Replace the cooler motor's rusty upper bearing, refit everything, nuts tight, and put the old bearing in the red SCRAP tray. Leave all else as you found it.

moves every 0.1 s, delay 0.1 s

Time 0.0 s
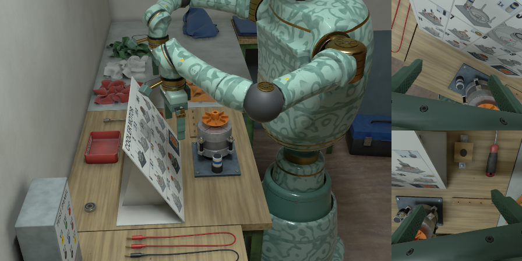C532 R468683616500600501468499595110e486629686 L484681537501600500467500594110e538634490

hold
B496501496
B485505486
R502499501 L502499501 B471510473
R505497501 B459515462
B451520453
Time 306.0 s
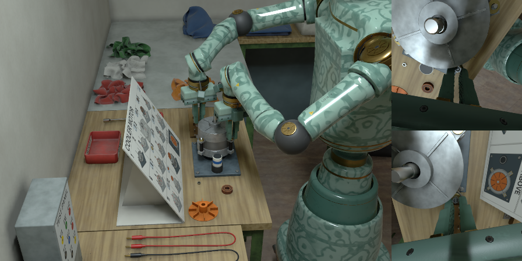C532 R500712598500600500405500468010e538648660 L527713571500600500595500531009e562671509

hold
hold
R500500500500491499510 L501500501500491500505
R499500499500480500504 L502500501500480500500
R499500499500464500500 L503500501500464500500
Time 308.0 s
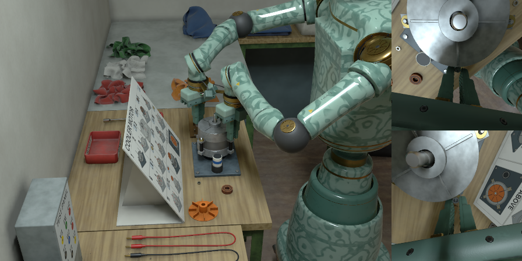C532 R500713598499600500413499451010e538649660 L528713572500600500587500550010e561669509

R501499500500512500500
hold
L501499501500500500500
hold
hold
R500499499500491500510 L501499501501492500510
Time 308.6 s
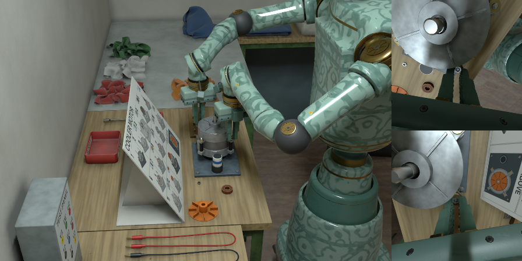C532 R500713599500600500405500469010e538648660 L527713571500600500595500532010e562671510

R499499499500480500504 L502499501501481500504
R499500499500464501500 L502499501500464500500
R498500499500449501500 L503500502500449500500e496492497
R498499498500443500500e502505497 L503500502500443500500
R499499497499446500500 L502499502501446499500
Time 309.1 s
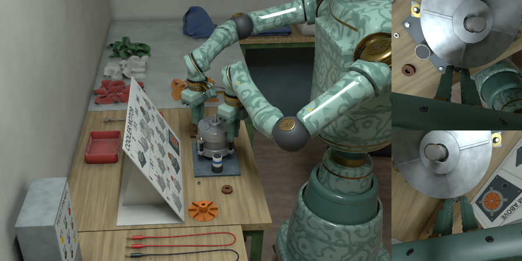C532 R499712598500600500442500418014e539650659 L528713572500600500558500582014e560668508

R500500498499467501500 L501499502501466499500
R500500500500488501500
hold
L501500500500500500500
hold
hold
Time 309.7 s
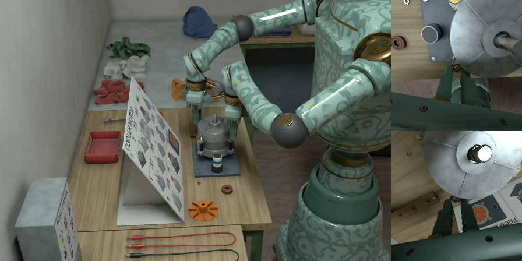C532 R499713597500600500480500402014e539652658 L529713573500600500519500598014e559665508

R501499500500509500493 L500499499500509500493
R502499501500520500500 L500499499500520500500
R502499502500536500500 L499499498500536501500e504509502
R503500502500550499500 L499499498500550501500
R504500502500557499497 L498499498499557501496e505511504
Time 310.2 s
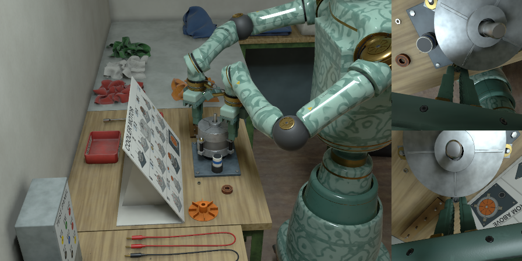C532 R499713598499600500442500419010e539651659 L528713572500600500558500582010e560667508

R504500501500554499497 L498499499499554501504
R503500500500534499497 L499499500500533501500
R501500500500512499497 L500499501500512500500
R501500500500501500497
hold
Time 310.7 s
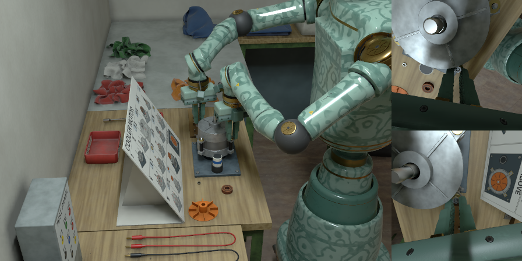C532 R500713598500600500405500469010e538648660 L527713571500600500595500531010e561670509

hold
hold
R500500500500492500505 L501499501501491500510
R499499499500481500500 L502499501501480500504
R499499499500464500500 L502499501500464500500e498495498
R498500499500449501500 L502499502500449500500
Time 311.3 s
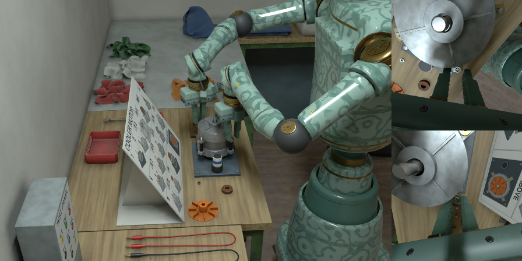C532 R500712598500600500410500455014e538649660 L528713572500600500589500545014e561670509

R498500498500443501500e501505497 L503500503500443500500
R499499497500446501500 L502500502501446499500
R499499498500467501500 L501499501501467499500
R500499500500489500500 L501499500500488500500
L501500500500498500500
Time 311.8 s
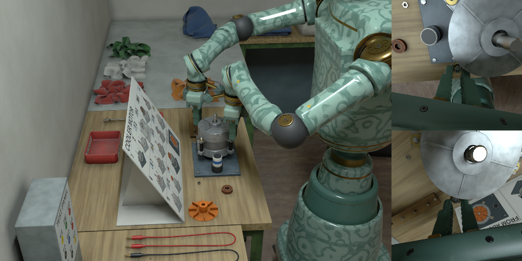C532 R499713597500600500478500402014e539651658 L528713573500600500522500598014e559665508

hold
R500500500500501500493 L500499500500502500493
R500500500500508500500 L500499500500509500500
R501500501500519500500 L500499499500519500500e503507501
R502500502500536500500 L499499498500536501500
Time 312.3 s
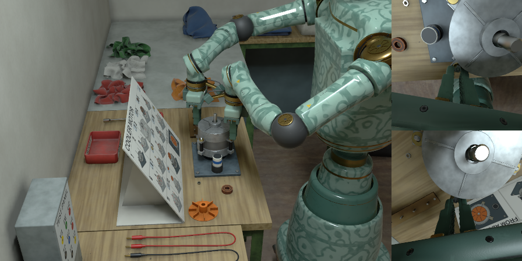C532 R499713597500600500475500403009e539651658 L528713573500600500525500597010e559665508

R502500502500550500497 L499499498500550501496
R503500502500556499500 L498499498500556501504e505511504
R503500501500555499500 L498499499499555501500
R502500500500534500500 L499499500500534501500
R501500500500511500500 L500499500500511500500
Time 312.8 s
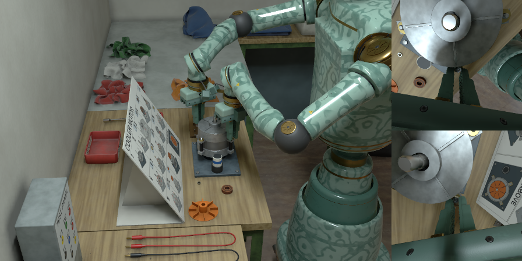C532 R500713599500600500409500459009e538648660 L527713571500600500591500541010e561670509

hold
R500500499500500500500
hold
hold
R500500499500491500505 L501499501500492500510
R499500499500480500500 L502499501500481500504
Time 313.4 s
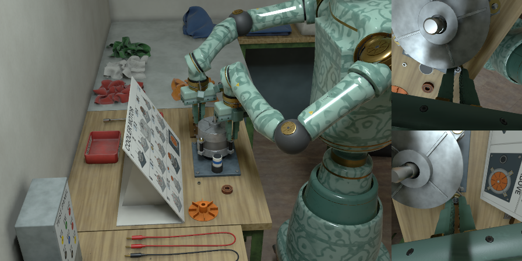C532 R500713599500600500405500469009e538648660 L527713571500600500595500532010e561670509

R498500499500464501500 L502500501500464500500e499496498
R498499499499449501500 L502500502501449500500
R499499498499443501500 L503500503501443500500
R499500497500446501500 L502499502500446499500e495491498
R499500498500466501500 L501499501500466499500
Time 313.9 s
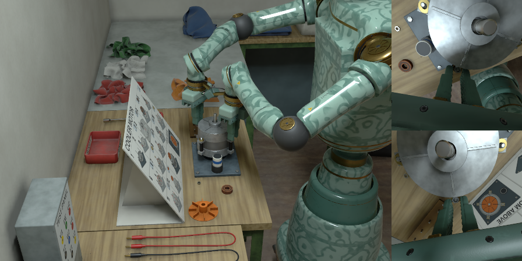C532 R500713598500600500452500412014e539651659 L528713572500600500548500588014e560667508

R500499499500489500500
hold
R501499500500500500500
hold
R501500500500502500493 L501500500500501500493
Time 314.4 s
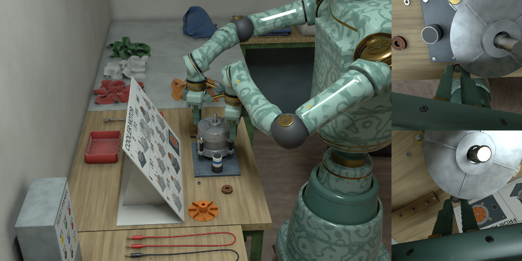C532 R499713597500600500480500402014e539652658 L528713573500600500520500598014e559665508

R501500501500509500500 L501500499500508500500
R501500501500518500500e499494502 L500500499500519500500
R502500502500535500500 L500500498500536501500
R502500502500551499497 L499500498500550501496
R503500502500557499500 L498500498499556500504e505511504
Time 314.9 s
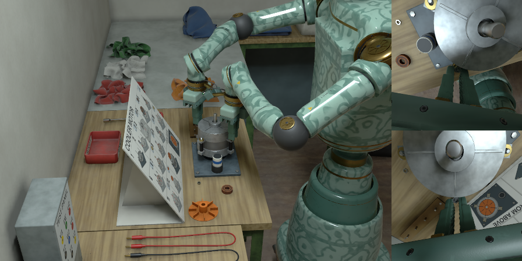C532 R499713598500600500442499418009e539650659 L528713572500600500558500582010e560667508

R503500501501554499500 L498500498499554500500
R502500501501533499500 L499500499500534501500
R501500500500511500500
R501500500500502500500 L501500500500502500500
hold
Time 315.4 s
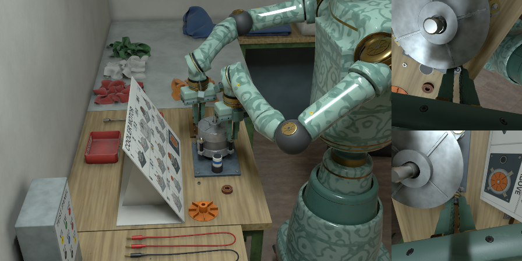C532 R500713599500600500405500468009e538647660 L527713571500600500595500532010e562671509

hold
hold
R500500499500491500505 L501500500500491500510
R499500499500480500500 L502500501500480500504
R499500499500464501500 L502499501500464499500e497495499
R498500499499450501500 L502499502500450499500
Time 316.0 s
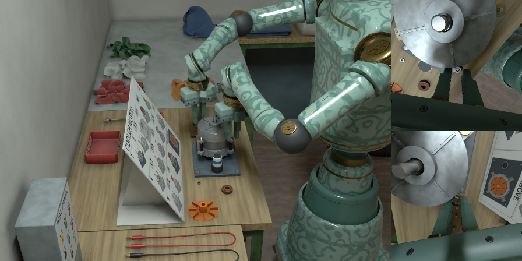C532 R500713598500600500411500455014e538648660 L528713572500600500589500545014e561670509

R498499498499443500500 L502499503501443500500
R499499498500446501500 L502499502501446500500e496491497
R500500498500467501500 L502499501500467499500
R500500499500489500500 L501500500500489499500
R500499500500498500500
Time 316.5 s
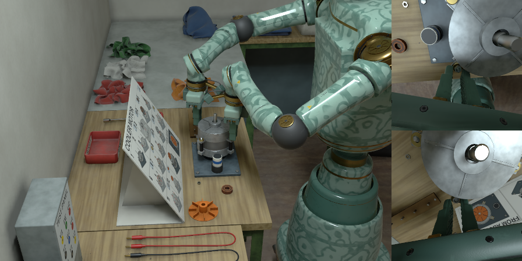C532 R499713597500600500478500402014e539652658 L529713573500600500522500598014e559665508

hold
R501499500500502500493 L501499500500501501493
R501500500500509500500 L500499500500508501500
R501499501500519500500 L500499499500519500500
R502499502500535500500 L499499498500536500500
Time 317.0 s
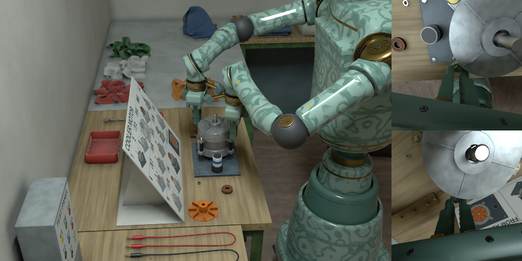C532 R499713597500600500474500403009e539652658 L529713573500600500525500597010e559666508

R502499502500550500497e498490504 L498499498499551501497e505510503
R503499502500557499500 L498499498499556501497
R503500501500554499500 L498499499500553501500e504511504
R503500501501534499500 L499499500500534500497
R501499500 L500499501500512500497
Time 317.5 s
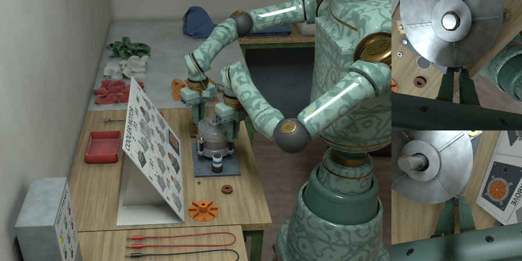C532 R500713599500600499409499459009e538648660 L528713571500600500591500541010e561670509

R501499500500501500500 L500499501500502501497
L501499501500500501497
L501499501500499500500
L501499501500499500497
L501499501501500500497
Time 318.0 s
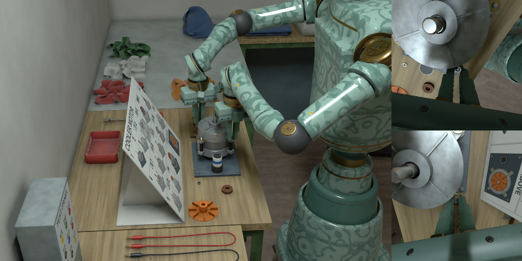C532 R500713599500600500405500468009e538648660 L527713571500600500595500532010e561671509

L501499501501500500497
L501499501500500500497
L501499501500500500497
R501499499500499500505 L501499501500498500504
R500499499500492500500 L501499501500491500500
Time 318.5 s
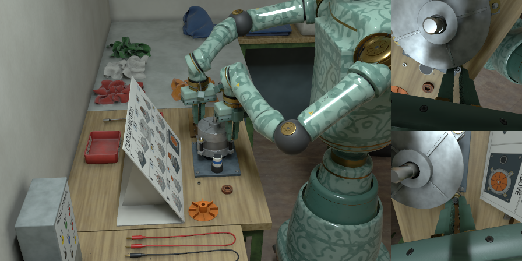C532 R500713599500600500405500468009e538648660 L527713571500600500595500532010e561671509

R500499499499481500500 L501499501500482500500
R498500500500464501500 L502499501501465500500e499495497
R498501499500450501500 L503499502501449500500
R499500498500443500500 L503500502501443499500e496491497
R499499498500446501500 L502500502501446499500
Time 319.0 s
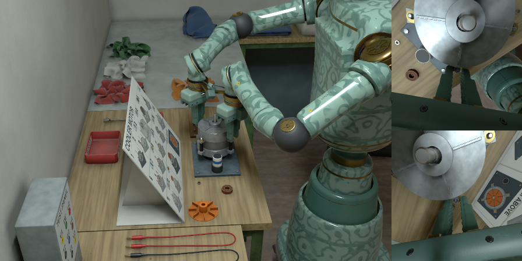C532 R500713598500600500434500425014e539650659 L528713572500600500566500575014e560668508

R499500498499466501500 L501500501500466500500
L501499500500489500500
R501499500500499500500
L501499500500500500500
hold
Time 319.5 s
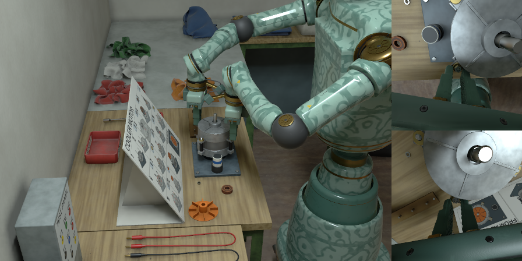C532 R499713597500600500480500402014e539652658 L529713573500600500520500598014e559665507

R500500500500500500500
hold
L500500500
R501499500500501500493 L500500500500501500493
R501499501500508500500 L500500500500508500500
R501499501500519500500 L500500499500519500500
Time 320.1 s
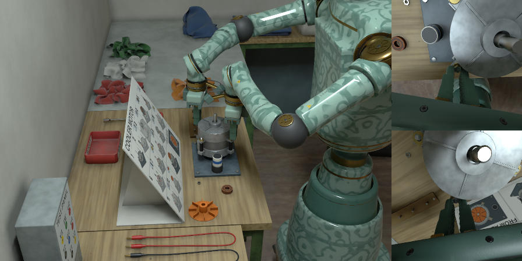C532 R499713597500600500478500403009e539652658 L529713573500600500522500598010e559665508

R502499502500536500500 L499500498500536500500e504509502
R502499502500551499497 L498500498499551501497
R503499502500556499500e497488502 L498500498499557501497e505511504
R503499502501554499500 L497499499500554501497
R502499501500534499500 L499499500500533500497
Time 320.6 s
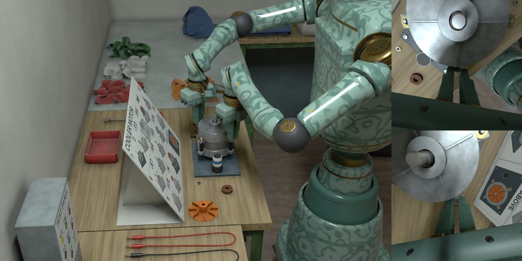C532 R500713598500600500413500450009e538649660 L528713572500600500587500550010e561669509

R501499500500511500500 L500499500500511500497
L500499501500502500497
L500499501500500501497
R501499500500500500500 L500499501500500501497
L500499501500499500497
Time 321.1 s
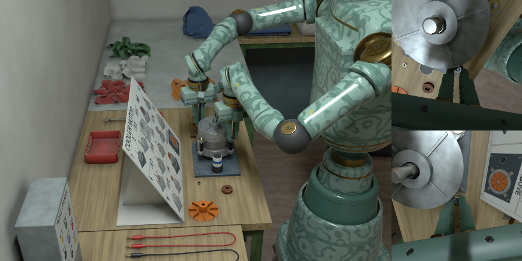C532 R500713599500600500405500468009e538647660 L527713571500600500595500531010e561670509

L501499501500499500497
L500499501500500500497
L500499501501500500497
L500499501501500500497
L500499500500500501497
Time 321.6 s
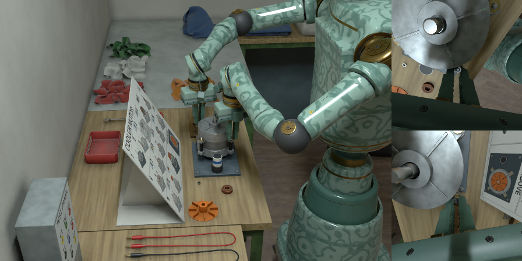C532 R500713599500600500405500468009e538647660 L527713571500600500595500531010e561670509

L500499501500499501497
L501499501500499500497
L500499501500500500497
R501499500500499500505 L501499501500499500504
R500499499500492500500 L501499500500491500500
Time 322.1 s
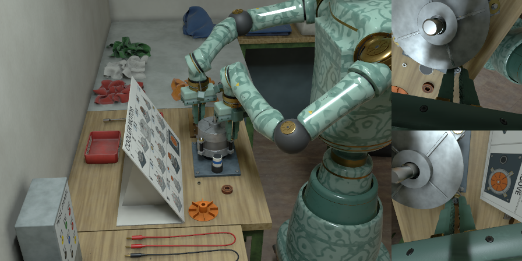C532 R500713599500600500405500468013e538647660 L527713572500600500595500532012e561670509

R499499499500481500500 L501500500501481500500e501500499
R498500499499464500500 L502500501501464500500
R498500499499450501500 L503500502500450500500
R499500499500444501500 L502499502500444500500e495491498
R499499498500445501500 L502499502501446499500
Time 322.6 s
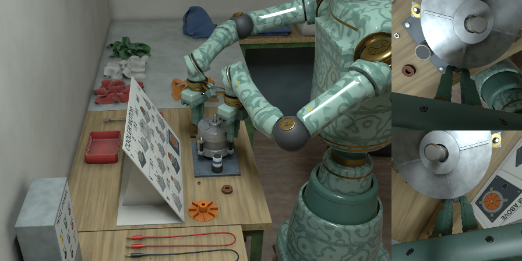C532 R500713598500600500442500418014e539650659 L528713572500600500558500582014e560667508

R499500498500466500500 L502500501501466499500
R500499499500489500500 L501499501500488500500
hold
hold
R500500501500509500493 L500500499500509500493
